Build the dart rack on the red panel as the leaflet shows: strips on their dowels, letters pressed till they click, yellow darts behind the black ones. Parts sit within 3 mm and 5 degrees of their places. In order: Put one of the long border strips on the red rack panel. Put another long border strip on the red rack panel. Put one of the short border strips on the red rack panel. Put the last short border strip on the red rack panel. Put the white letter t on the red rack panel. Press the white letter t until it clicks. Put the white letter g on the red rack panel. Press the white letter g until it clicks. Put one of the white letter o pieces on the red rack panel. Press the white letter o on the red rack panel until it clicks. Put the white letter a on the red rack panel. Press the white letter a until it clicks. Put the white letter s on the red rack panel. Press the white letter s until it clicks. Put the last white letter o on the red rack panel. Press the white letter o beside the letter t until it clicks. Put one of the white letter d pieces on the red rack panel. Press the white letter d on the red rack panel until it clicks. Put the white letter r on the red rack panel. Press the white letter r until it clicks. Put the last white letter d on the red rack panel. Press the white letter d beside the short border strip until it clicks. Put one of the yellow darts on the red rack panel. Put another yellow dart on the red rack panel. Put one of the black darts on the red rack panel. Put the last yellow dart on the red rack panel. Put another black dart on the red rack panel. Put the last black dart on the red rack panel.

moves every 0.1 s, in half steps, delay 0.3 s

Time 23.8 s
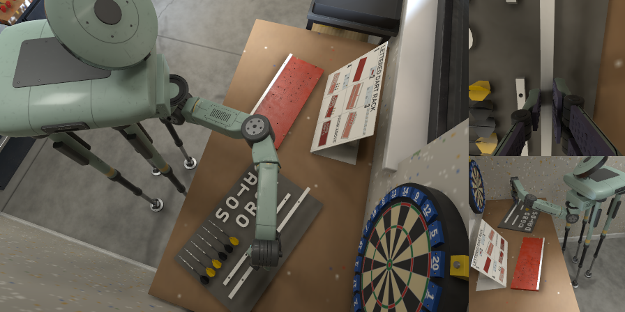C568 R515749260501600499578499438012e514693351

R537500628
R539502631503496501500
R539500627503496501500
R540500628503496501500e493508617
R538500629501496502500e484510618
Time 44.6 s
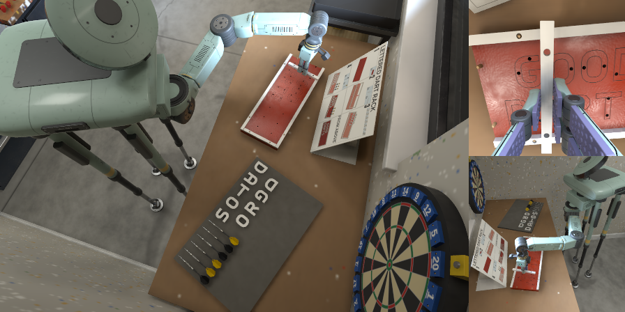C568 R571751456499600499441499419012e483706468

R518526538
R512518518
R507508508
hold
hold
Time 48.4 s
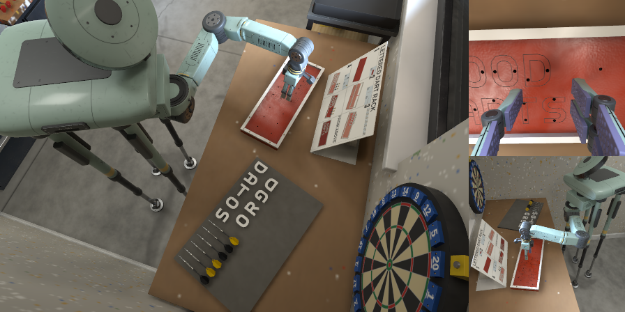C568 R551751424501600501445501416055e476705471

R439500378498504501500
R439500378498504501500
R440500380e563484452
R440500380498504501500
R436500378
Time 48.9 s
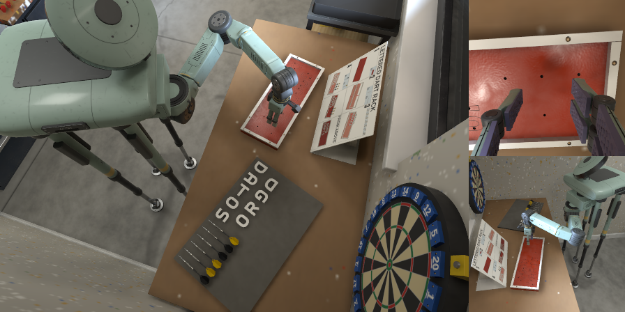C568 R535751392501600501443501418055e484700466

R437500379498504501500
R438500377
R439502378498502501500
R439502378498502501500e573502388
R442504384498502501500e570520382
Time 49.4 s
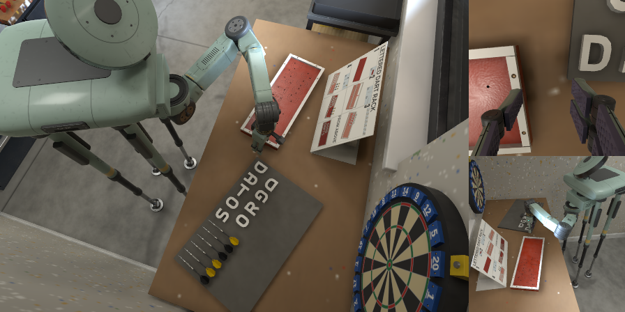C568 R518751361501600501440501420055e501693449

R446512393
R454522411498502501500
R465526435
R478528455
R490518478
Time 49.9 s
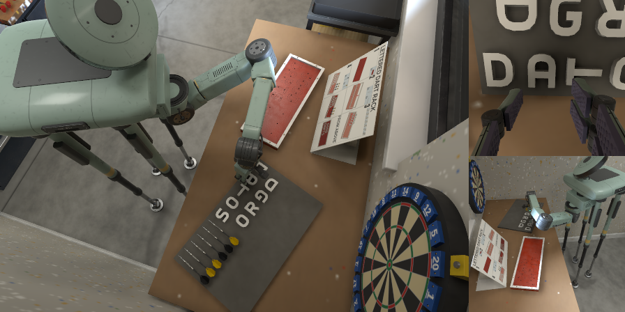C568 R504752333500600501439501421055e518691419

hold
hold
R500500500
R502504499
R503514501
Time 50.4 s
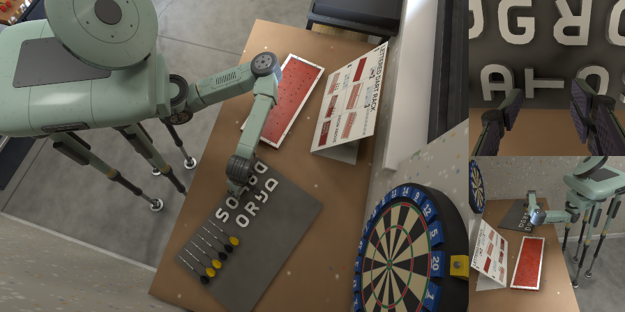C568 R497757320500600501438500421055e522691407

R504526503500502500500
R504528503
R503522501
R500514500
R498508501
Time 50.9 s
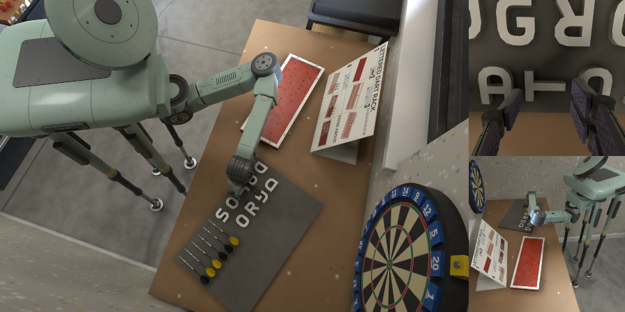C568 R498760320500600500438500422055e522692407

R500504500
hold
hold
R500500500500500500480
hold
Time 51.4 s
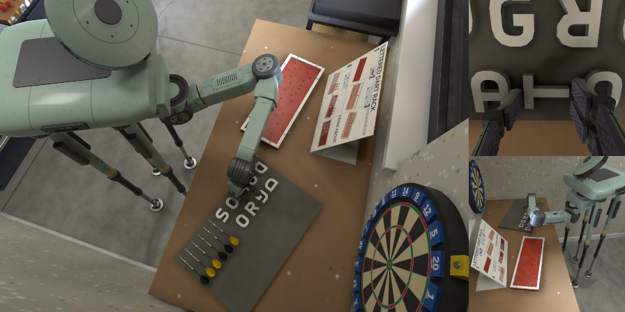C568 R498764321500600500438500422055e523694407

hold
hold
hold
hold
hold
hold
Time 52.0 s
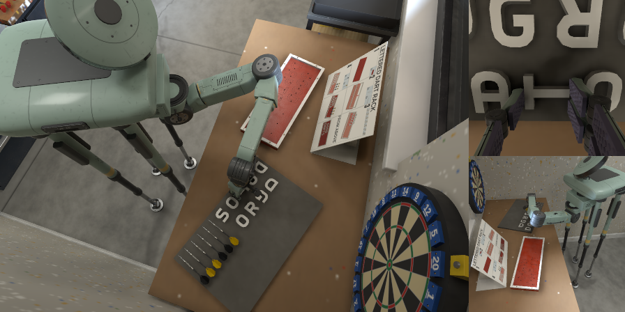C568 R498764320500600500438500422049e523694407

R500480500
R503458505
R510444527500504500500
R520446550500510500500e482494564
R533460582500522500500e476516595
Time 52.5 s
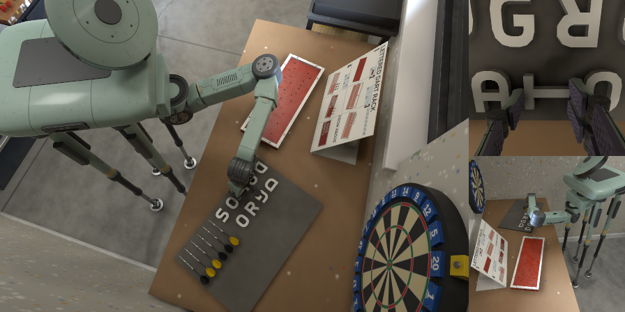C568 R498763320500600500438500422049e522693407

R546480609501530502500
R550496621501536502500
R551500623503540501500
R551500623502544499500
R551502623502546499500e424532603
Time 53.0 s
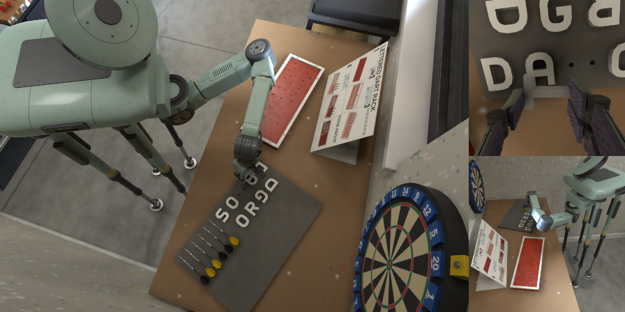C568 R503751334500600499429500430049e516694427

R551502623502548499500e413514595
R550502625502550499500e405496581
R550500625502552499500e410504569
R550500621502550499500e414494556
R551500620503550501500e425498545
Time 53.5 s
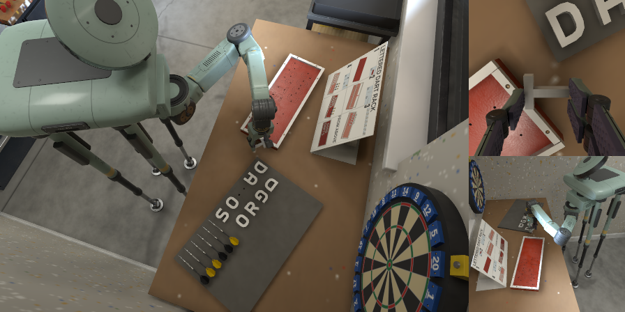C568 R518751369500600499406500465049e498704457

R550502621502548499500e430498535
R551502625502546499500e437494527
R551500625502544499500e451506522
R551502623502542499500e458496516
R549506617502538499500e468486508
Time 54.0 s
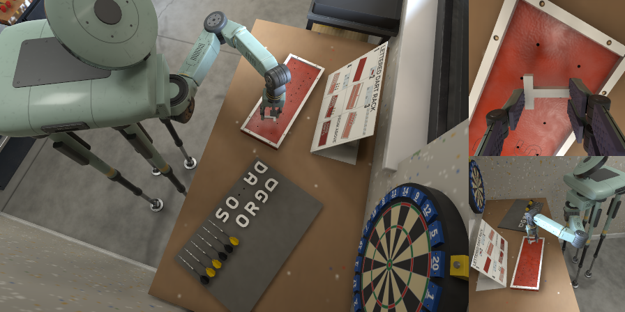C568 R531751402500600499401500511049e476704471

R545512608502532499500
R539522593502524499500
R529528566502514499500
R520528546
R509518520502502499500
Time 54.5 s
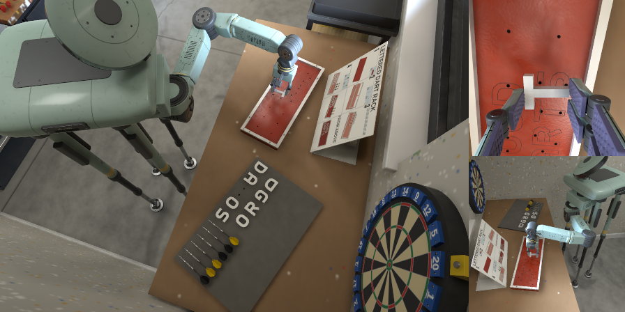C568 R543752430499600499410500543049e465704475

R504508507
hold
hold
R499508498
R499514498500502500500
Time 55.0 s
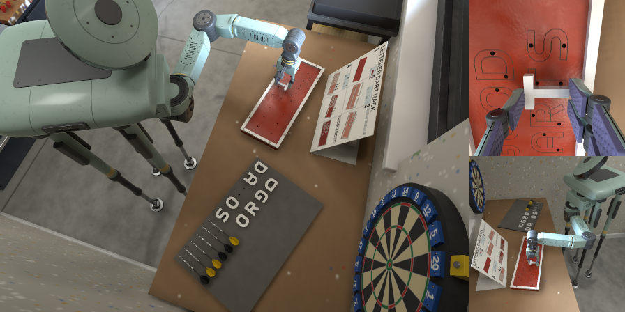C568 R548757444500600500414500552049e465708476

R500518500
R500516500
R500514500
R500512500500500500510
R500508500500500500506
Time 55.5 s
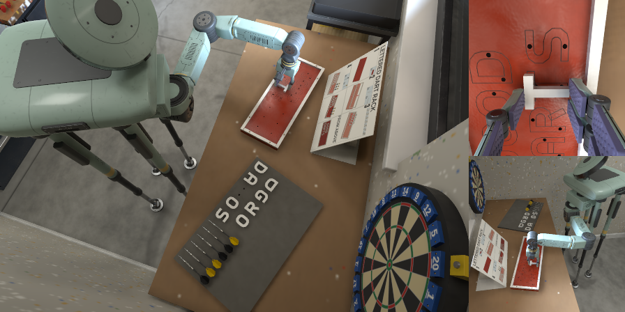C568 R548760443500600500415500552049e465709476

hold
hold
R500498500
R500490500
R500482500
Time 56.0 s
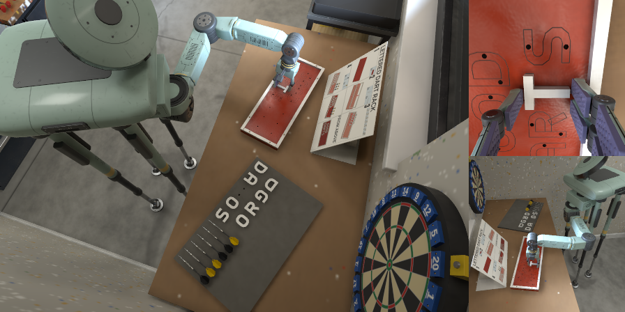C568 R548762443500600500415500552055e465710476

R500484500
hold
hold
R500500500500500500479
hold
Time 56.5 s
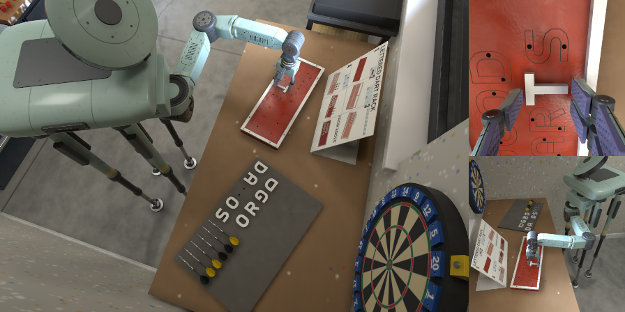C568 R548759443500600500415500552055e465709476

hold
hold
hold
hold
hold
R500506500
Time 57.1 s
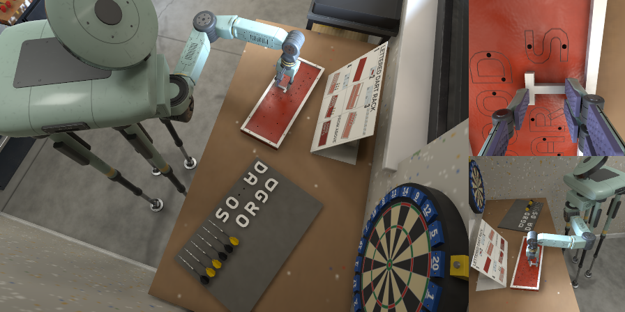C568 R548759443500600500415500552036e465709476

R500512500
R500520500
R500524500
R500526500
hold
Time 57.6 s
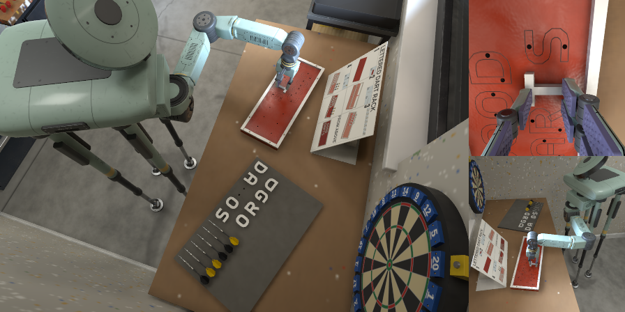C568 R548760443500600500415500552034e465709476

hold
R502504499
R500482496500500500521
R495458473
R487444446
R480458408500502500500
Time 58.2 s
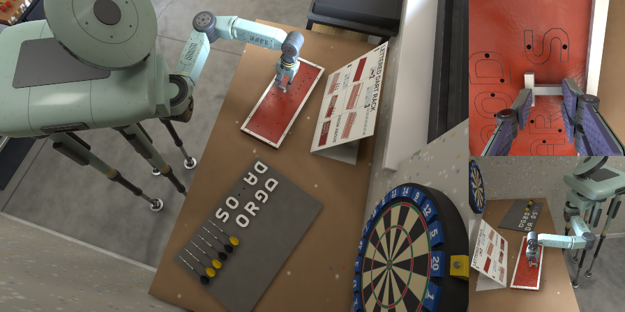C568 R548760443500600500415500552034e465709476

R477482385498504501500
R473494374500504500500
R471500370501504502500
R470500369498504501500
R470500369498504501500
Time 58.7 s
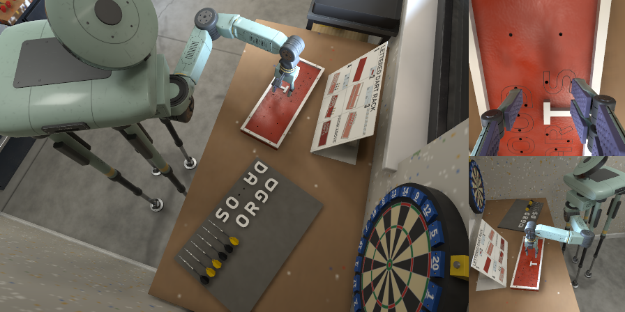C568 R545751426501600500415500553055e469703474

R471500370498504501500
R472500372498504501500
R472500369498506501500
R472500372
R472500372497504499500
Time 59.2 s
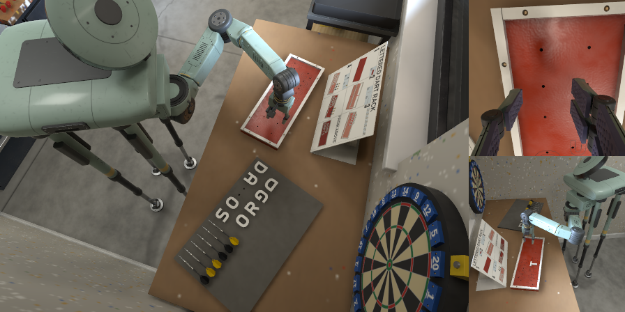C568 R537751395500600501417500556055e484698465

R472502372497504499500
R472500368498506501500
R472500372
R473502374499504498500
R473504374e559516386
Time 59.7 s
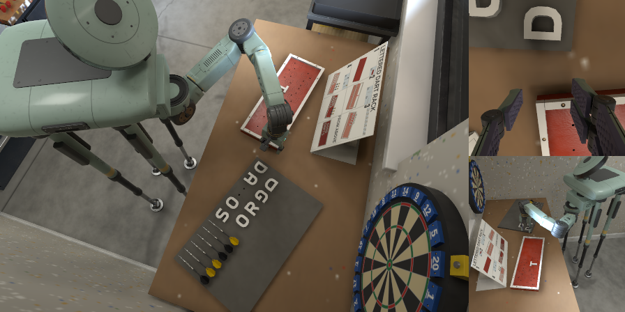C568 R529751358500600500420500559055e505692445

R477512390497502499500e551536397
R479522407498502501500
R485528431
R490528453
R497520477
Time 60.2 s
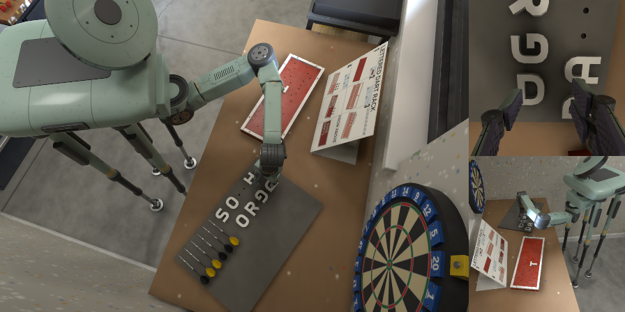C568 R522752325500600501422500562055e520693415

hold
hold
hold
R500514500
R500528500
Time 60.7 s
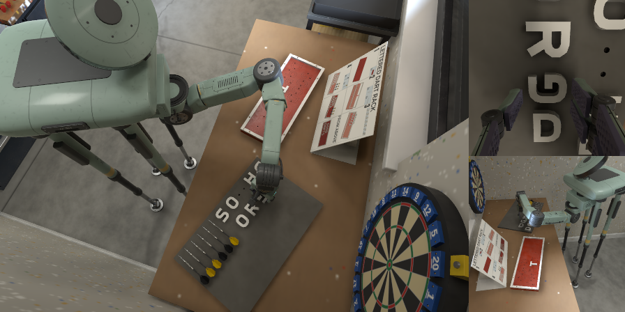C568 R519758314500600501422499562055e524695404

R500530500
R500520500
R498514501
R500508500
R500504500
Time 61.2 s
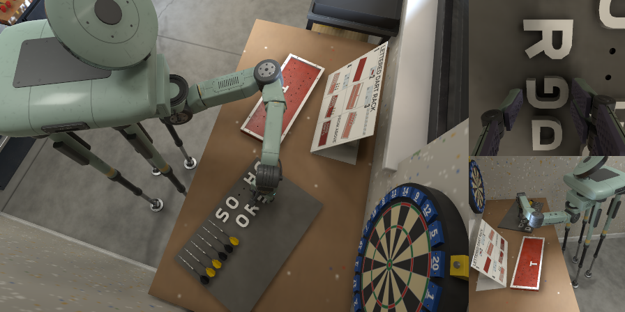C568 R519762314500600500422500562055e524697404

hold
R500500500500500500480
hold
hold
hold
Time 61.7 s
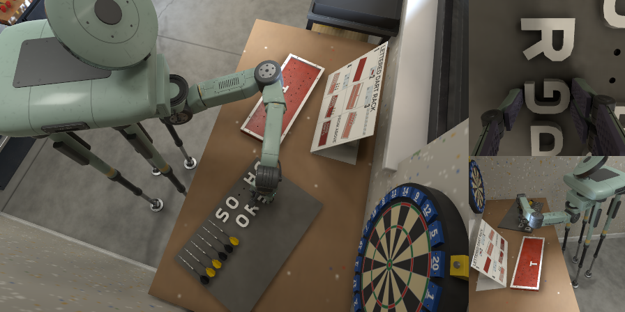C568 R519764314500600500422500562055e524698404

hold
hold
hold
hold
R500480500
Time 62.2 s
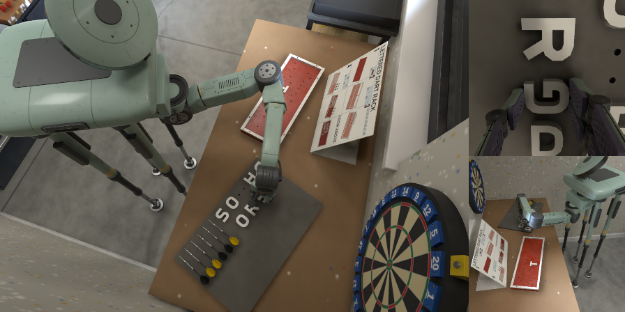C568 R519764314500600500422500562049e524698404

R501456502
R506434515
R514424534
R528438569
R541458601500498500500
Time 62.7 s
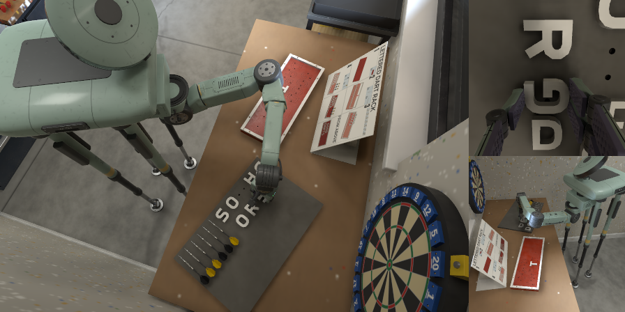C568 R519759314500600500422500562049e524696404

R549482619
R551496627501496502500
R549502624
R550502625503496501500
R551500623502496499500
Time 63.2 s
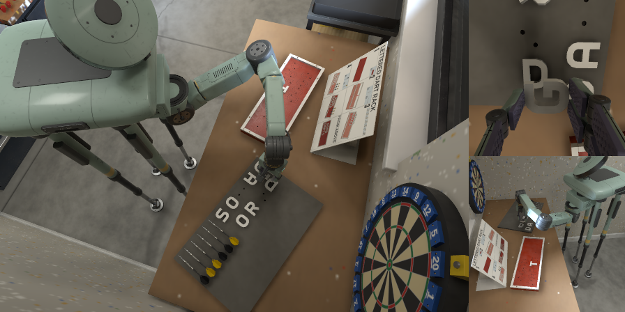C568 R527746334501600499421501562049e517692424

R551500625502496499500
R550502625500496500500
R550502625500496500500
R551500623502496499500
R550500621503496501500e452492537
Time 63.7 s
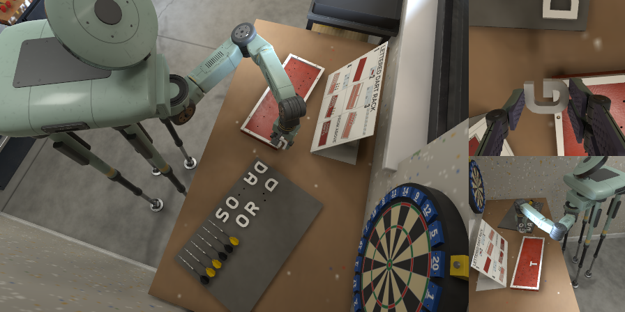C568 R539746364500600499419501559049e503698449

R551500623503496501500e451478531
R551500625502496499500
R551500625501496497500
R551500623502496499500
R550500621502496499500
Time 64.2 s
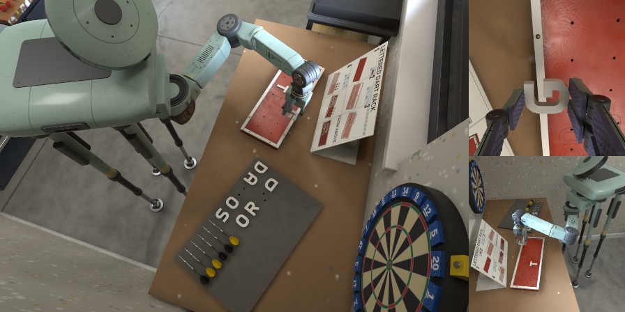C568 R554746400499600499417500556049e489699462

R551502625502496499500
R551506623
R549512619502498499500
R543528604502498499500
R534542579504498498500
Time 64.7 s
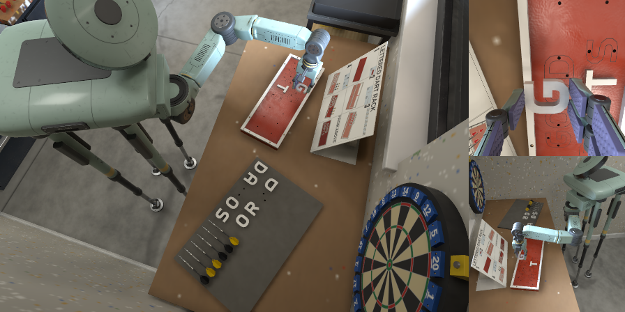C568 R566746430499600499416500554049e485701466

R525548555
R518544533
R509526513
hold
hold
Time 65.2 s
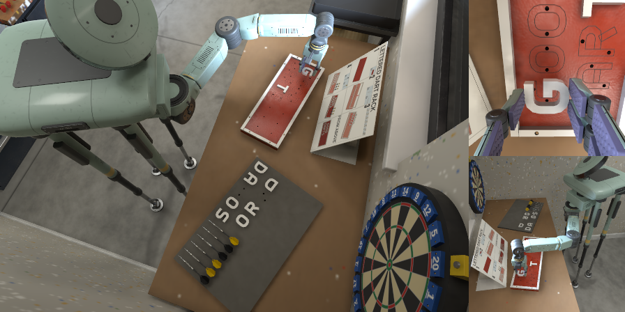C568 R577754458499600499415500552049e488706465

hold
R502508499
R502514499
R500518500
R500516500
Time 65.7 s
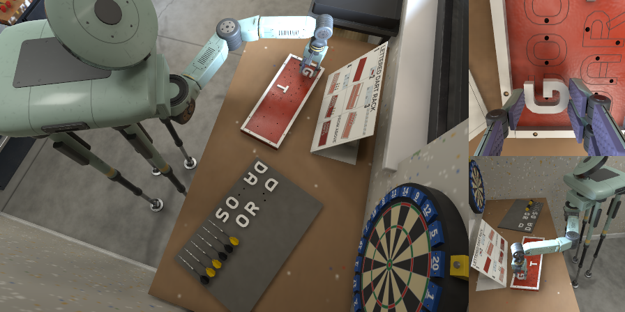C568 R578757460500600500415500552049e488708465

R500514500
R500512500500500500510
R500510500500500500506
hold
hold
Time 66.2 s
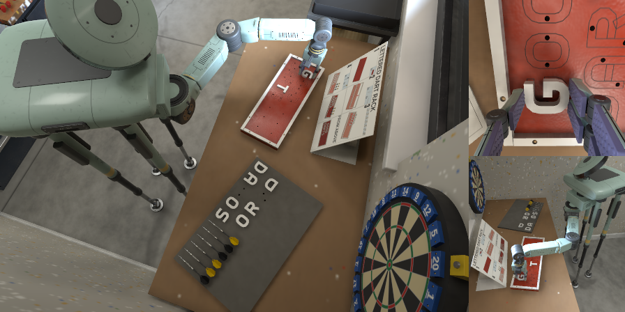C568 R578761460500600500415500552049e488709465

R500496500
R500488500
R500482500
R500486500
R502494499
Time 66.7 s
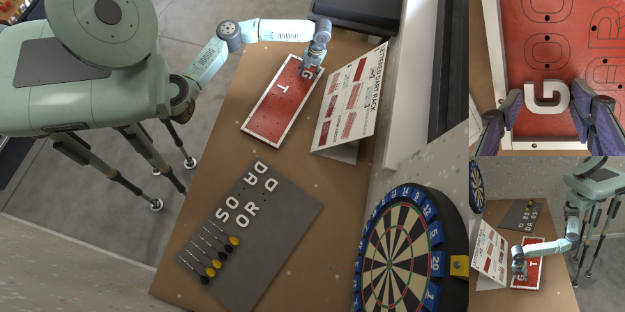C568 R578762460500600500415500552055e488710465

hold
hold
R498500501500500500479
hold
R500500500
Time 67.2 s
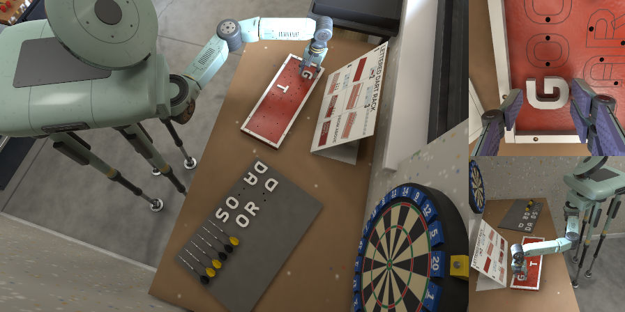C568 R578759459500600500415500552055e489709465

hold
hold
hold
hold
R500506500
